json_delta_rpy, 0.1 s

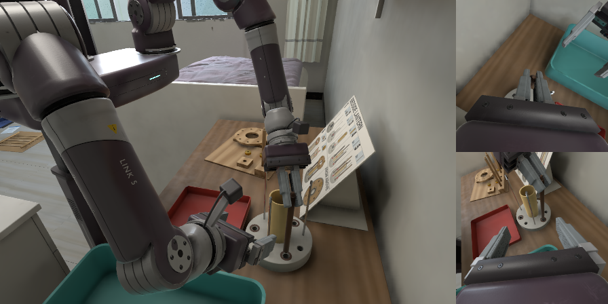R 508 -109 226, 5 82 -57, 100 -7 -1, 94. L 557 15 221, 44 -62 -65, -81 -58 0, 13. Base. Camera 666 -402 598, -46 72 -52, 86 51 -4

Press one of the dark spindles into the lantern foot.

{"left": {"position": {"x": -0.1, "y": 0.0, "z": -1.0}, "grip": 0.00}}
